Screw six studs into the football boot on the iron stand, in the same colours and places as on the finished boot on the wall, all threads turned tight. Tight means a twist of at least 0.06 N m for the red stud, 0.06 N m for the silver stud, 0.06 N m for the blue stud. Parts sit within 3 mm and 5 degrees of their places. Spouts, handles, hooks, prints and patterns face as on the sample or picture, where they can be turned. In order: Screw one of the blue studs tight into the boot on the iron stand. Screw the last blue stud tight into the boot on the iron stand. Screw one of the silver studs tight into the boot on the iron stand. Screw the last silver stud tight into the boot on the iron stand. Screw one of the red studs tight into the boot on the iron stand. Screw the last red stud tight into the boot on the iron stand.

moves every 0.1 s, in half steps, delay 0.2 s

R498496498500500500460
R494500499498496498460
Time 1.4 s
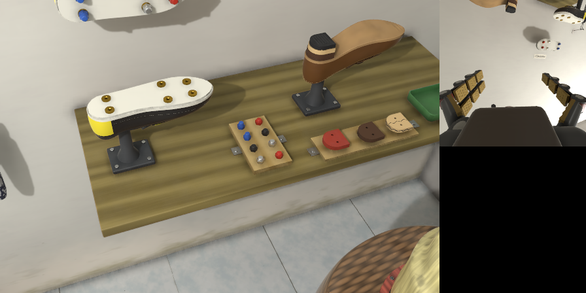C547 R607589402436507576424511435132e595502318

R487504502496492497460
R474510507493484495500
R461516513492476490460
R450522519490470488460
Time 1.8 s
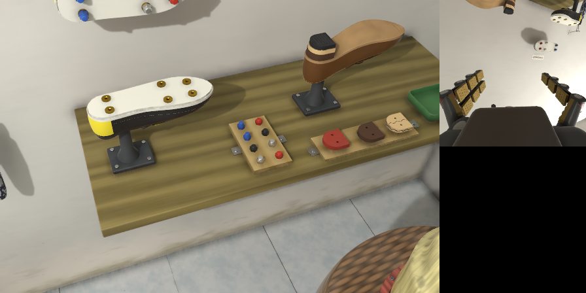C547 R605590403433509574427511432128e595502319

R445526522488466486460
R441528522487466483460
R441526522489466482460
R441526520491466482460
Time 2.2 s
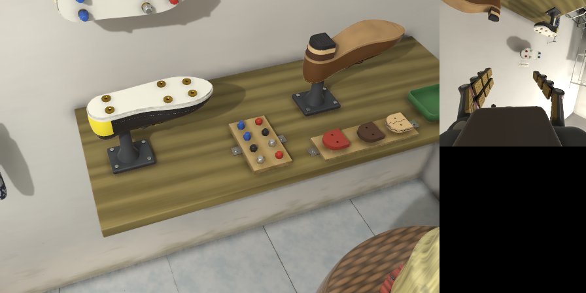C547 R593596408419523553448511415090e597502325

R441528520493464482460
R441530520493466482460
R441528522493466480463
R443528522495466481500
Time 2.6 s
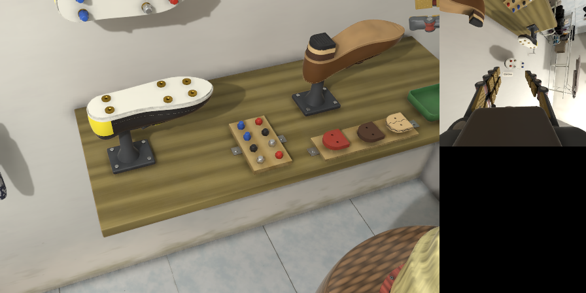C547 R583601412412535533469511406057e598503331

R443528520497466481500
R443530520498466479500
R443530520500466480500
R445532520502466480500
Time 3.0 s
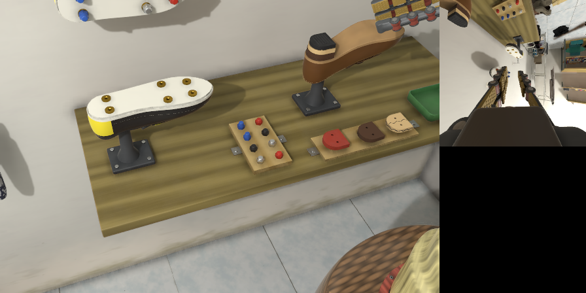C547 R571608417413548509495510401025e597505340

R445532520502466480500
R445532520504466480500
R445534520506466481500
R448534519505466483500
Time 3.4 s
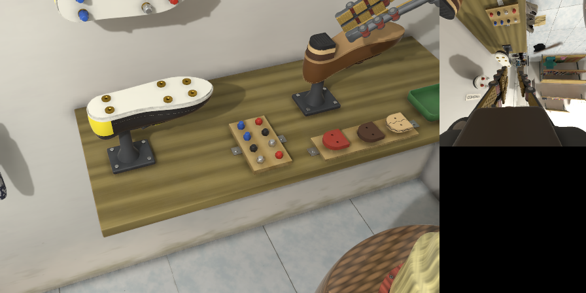C547 R560615422421560488521508403025e593508351

R448534519507466483500
R449536521508466481500
R449538521510466481500
R450540519511466484500
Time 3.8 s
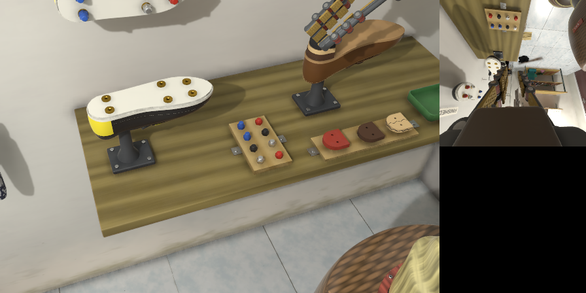C547 R549623427434570472546508412025e587512361

R450542517511466484500
R454542518513466484500
R454542518513466484500
R456544518515466486500
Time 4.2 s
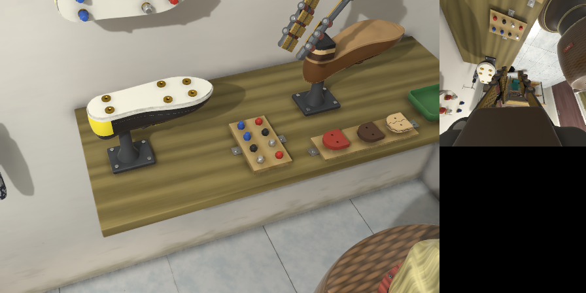C547 R539632431452579463567506426025e578516370

R456548518517466487500
R461550515516466489500
R463552515516466489500
R465552516518466489500
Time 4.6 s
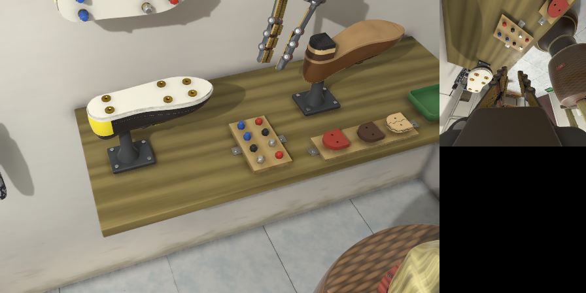C547 R530642436470587461584505446025e569522376

R467554514520466490500
R469556513520466491500
R473558511520466493500
R475560512519464495500
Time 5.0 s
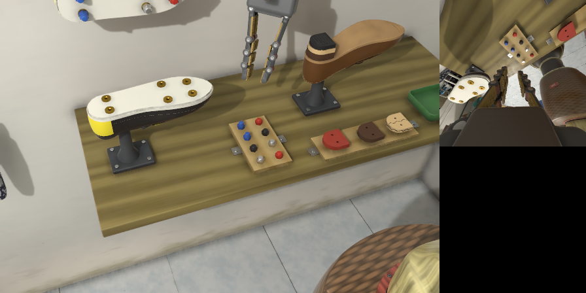C547 R522656440487594468596503472025e557528381

R480562510521464496500
R484564507521466496500
R489562506521466498500
R491560504520466500500
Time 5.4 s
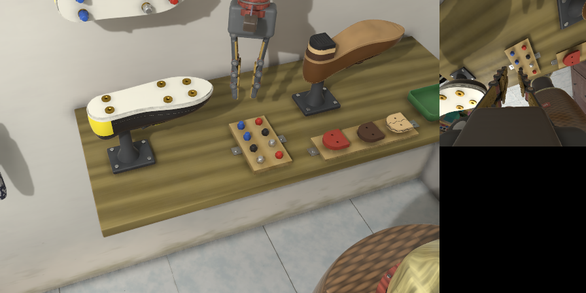C547 R518669442497598479600502497025e550533382

R495554503522466500500
R500542502520468502500
R502530500518472501500
R502518500514478503500
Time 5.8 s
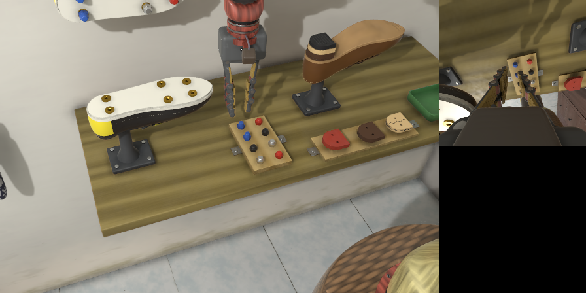C547 R516680443501600491598501519025e547536382

R502508498510484502500
R502502498506490501500
R502500498
hold
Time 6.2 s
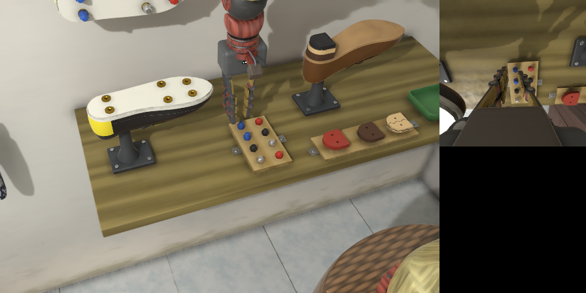C547 R516684443500600500594500533025e546536381

hold
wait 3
R505494497
hold
hold
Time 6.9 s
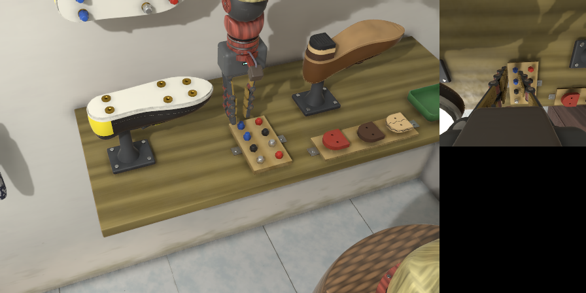C547 R516684443500600500594500534025e546536380

hold
R508510501
R512524502
R514534501
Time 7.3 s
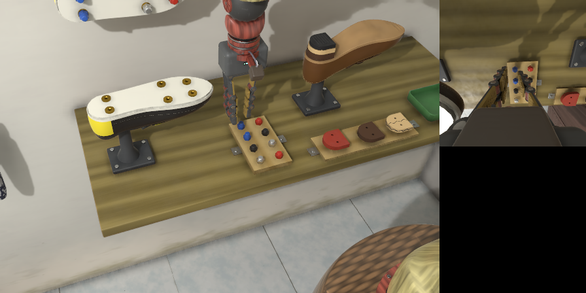C547 R516684443500600500594500534025e546535380

R508530501
R504520499
R502510498
hold
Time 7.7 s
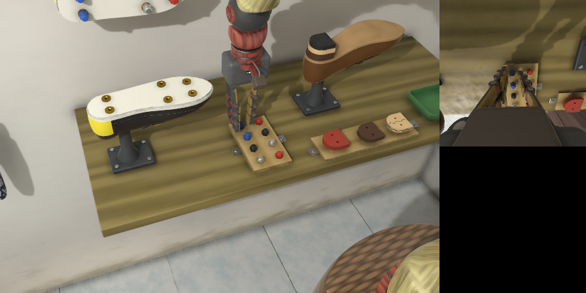C547 R518691444500600500594500534025e546540384

R502500498
hold
hold
R502496498500500500485
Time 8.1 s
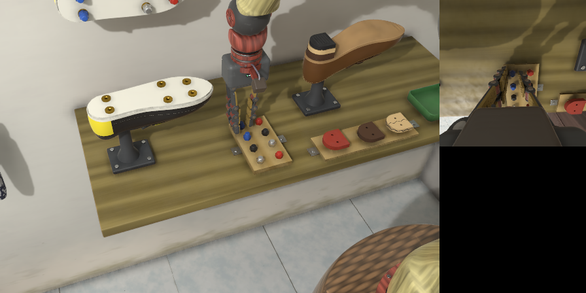C547 R518692443500600500594500534025e546540384

hold
hold
hold
hold
hold
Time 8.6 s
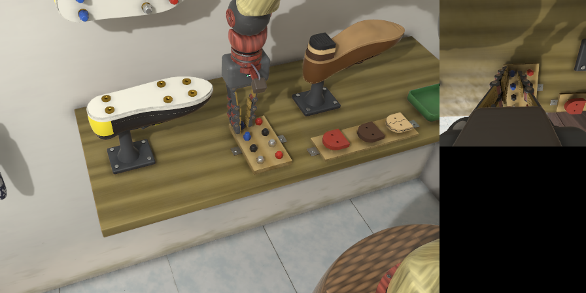C547 R518692443500600500594500534018e546540384

hold
hold
hold
hold
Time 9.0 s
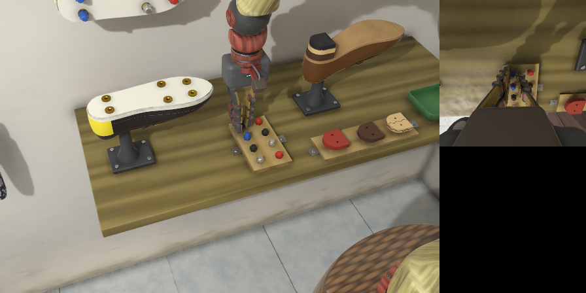C547 R518692443500600500594500534014e546540384

R502484500
R502466498500498500500
R502438498500488500500
R502418498500476500500
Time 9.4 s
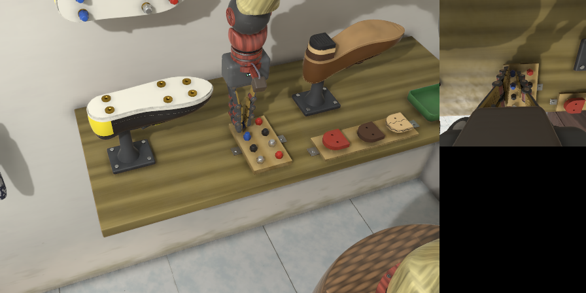C547 R518689444500600500594500534014e546538383

R502398500500460500500
R500390500500446500500
R494388497498436500500
R483392495498430500500
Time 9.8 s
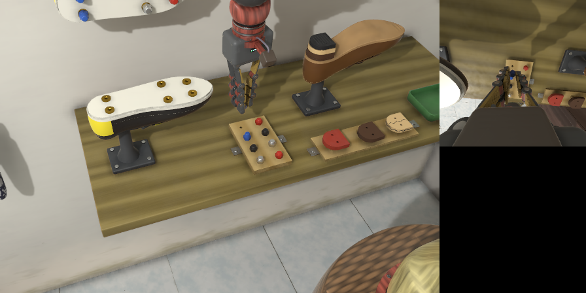C547 R518671443500600501582500557014e550528374

R465398490498428500500
R448406484500428500500
R431418479500428500500
R419430477500428500500
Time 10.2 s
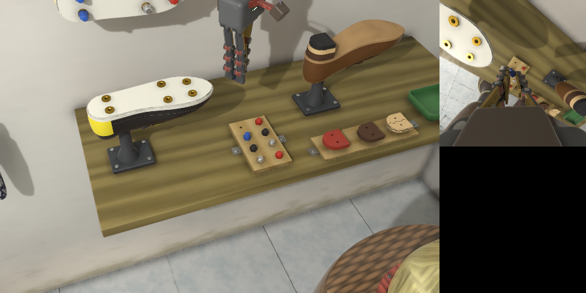C547 R512650442500600500545500589014e551519366

R409444473500428500500
R405456472500428500500
R402468470500428500500
R400476471500428502500
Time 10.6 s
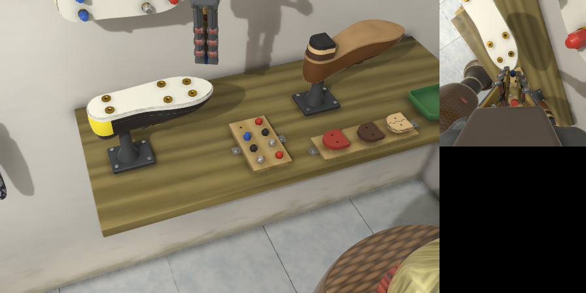C547 R494639437501600500495500600014e545518361

R400484471500428502500
R400492471500428502500
R400502469500428502500
R402510470500430502500
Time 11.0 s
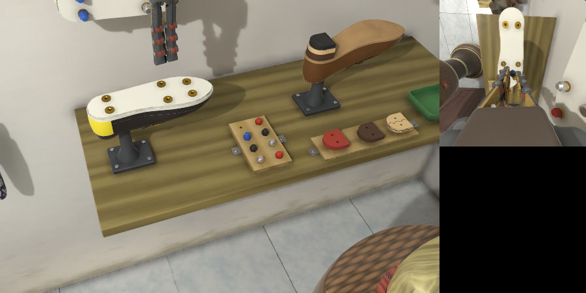C547 R472636431501600500446500584014e535521360

R413520474500436502500
R427524478500446502500
R450526485500460502500
R467522490502474502500
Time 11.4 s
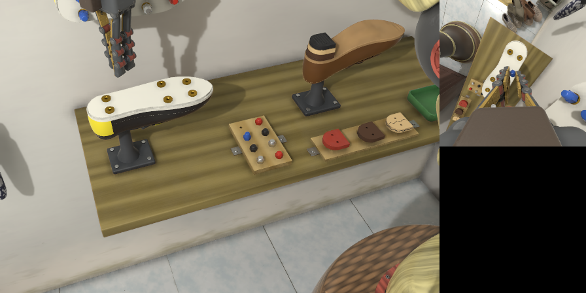C547 R455639426501600500417501556014e527526360

R487514494502488502500
R494506497500496502500
R500502498
R502502500
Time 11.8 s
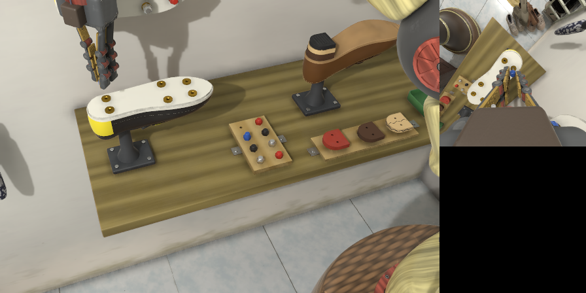C547 R449644424500600500409500541014e521530361

hold
R504498499
hold
hold
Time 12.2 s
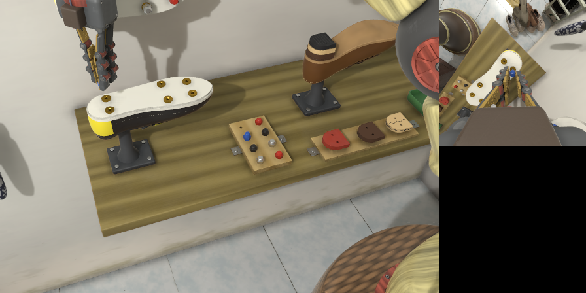C547 R448645424500600500409500541014e521530361

R504508501
R504522503
R504530503
R502526500
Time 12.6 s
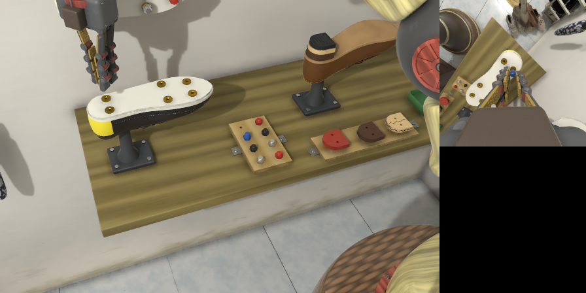C547 R449646424500600500409500541014e521531361

R502518498
R505510497
R504504499
R504502499
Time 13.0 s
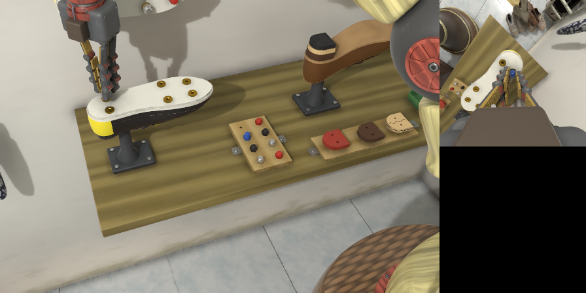C547 R448652425500600500409500541014e519533363

hold
hold
R504500499500542500500
R505500497500584500500
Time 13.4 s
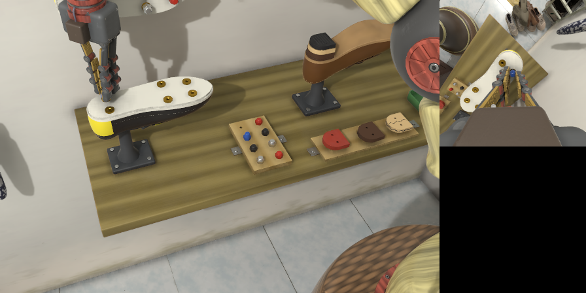C547 R448652425500600500409500541014e519533363

R505500497500610500500
R505500497500616500500
R505500497500618500500
R505500497498618502500
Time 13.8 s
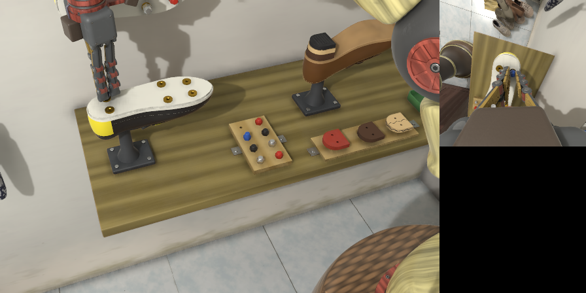C547 R449652425500600500455500589014e519533363

R502500498498620502500
R502500498498620500500
R502500498498620500500
R502500498500620500500
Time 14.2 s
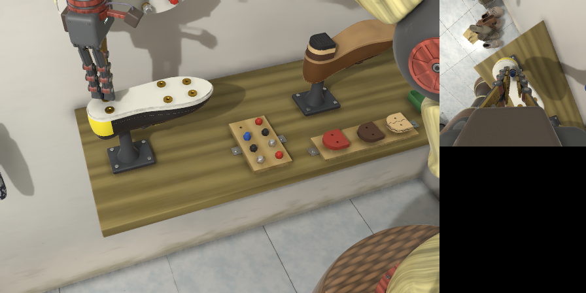C547 R449652424500600500526500597014e519533363

R502500498500620500500
R502500498500618502500
R502500498500618502500
R502500500500620502500
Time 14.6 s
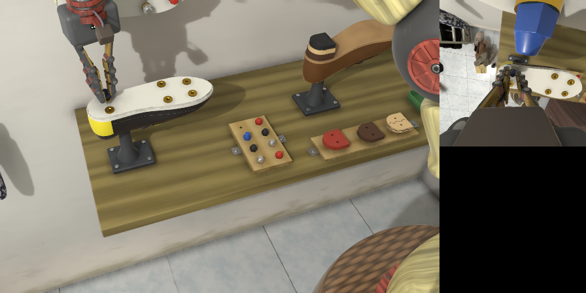C547 R448652424500600500589500546014e519534363

R502500500498620502500
R502500500498620502500
R504500501500620500500
R504500501500620500500
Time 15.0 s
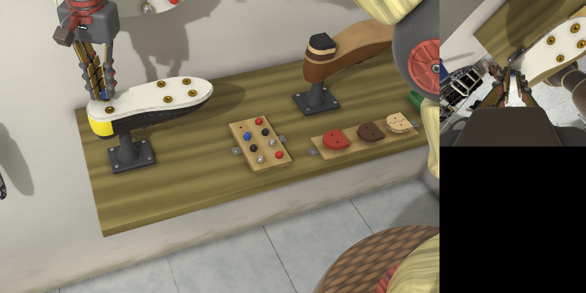C547 R448652424500600499590500455014e519534363

R504500501500620500500
R504500501500618500500
R504500501500614500500
R504500501500604500500
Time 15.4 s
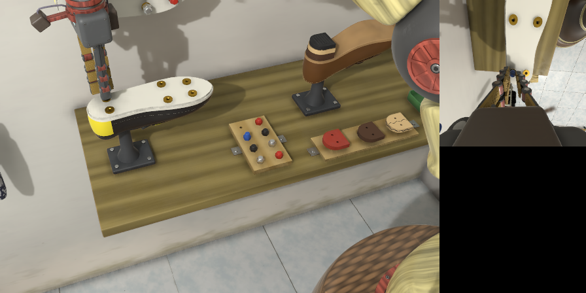C547 R448652424500600500537500407014e519534363

R504500501500566500500
R504500499500528500500
hold
hold
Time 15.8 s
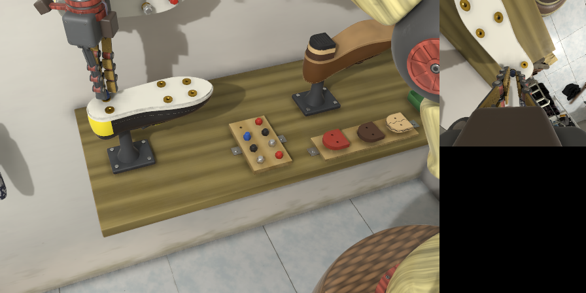C547 R448652424500600500480500402014e519534363

R502496498
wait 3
R502496498500500500510
R504496499500500500509
hold
hold
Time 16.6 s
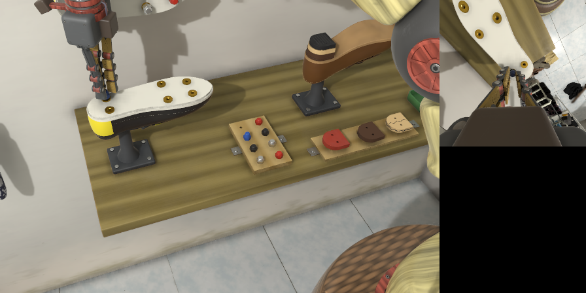C547 R448652424500600501478501402014e519534363

hold
hold
R502496498500498502500
R504498499500466502500
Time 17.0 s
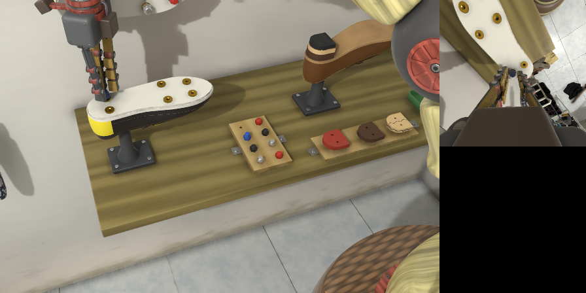C547 R448652424500600500478501402023e519534363

R506498499500426500500
R506498499500396500500
R504498499500386500500
R504496499500384500500
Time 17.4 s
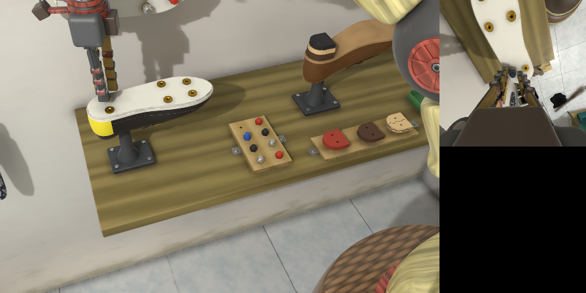C547 R448652424500600500522500402023e519534363

R502496498502382500500
R502496498502382500500
R502496498502382500500
R504496499500382500500
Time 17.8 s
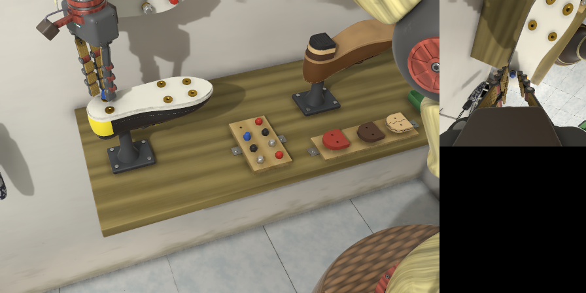C547 R448653424500600500581500441023e519534363

R504496499500382500500
R504496499500382500500
R502496500502382500500
R502496498502382500500
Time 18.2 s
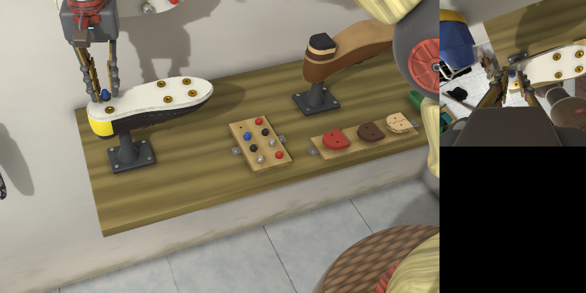C547 R449653424500600500598500520023e519534363

R502496498502382500500
R502496498500382500500
R504496499500382500500
R504496499502382500500
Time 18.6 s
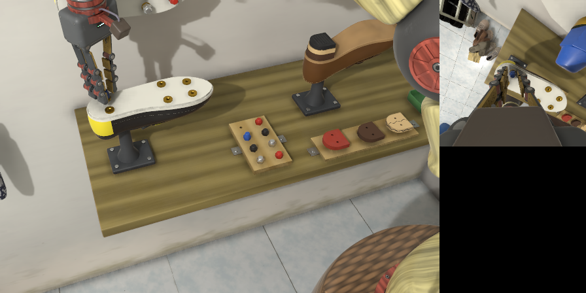C547 R448652424500600500542500591023e519534363

R502496498502382500500
R502496498502380500500
R502496500500382500500
R502496500502386500500
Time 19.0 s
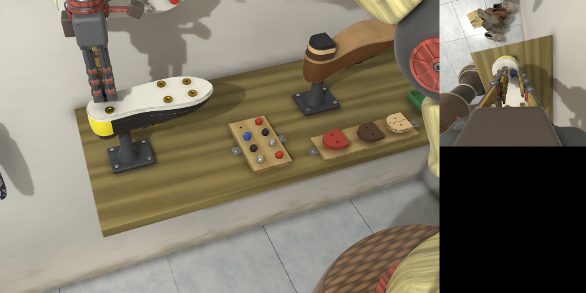C547 R448652424500600500460500592023e519534363

R502496498502394500500
R505496497502426500500
R504496499500466500500
hold
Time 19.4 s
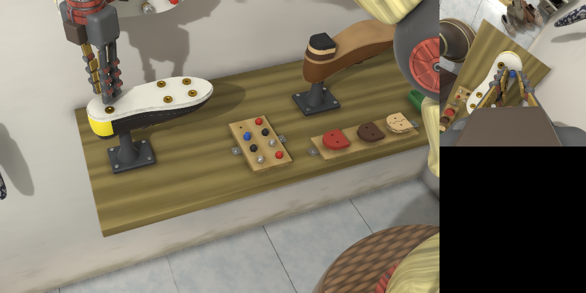C547 R448652424500600500412500548023e519534363

hold
R502496498500502500489
hold
R502494498
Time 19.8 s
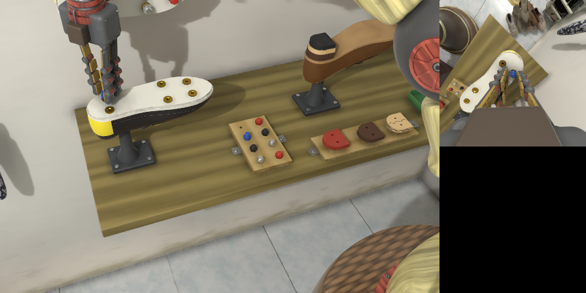C547 R448653424500600500409500541023e519534363

hold
hold
hold
R505496497500502500500
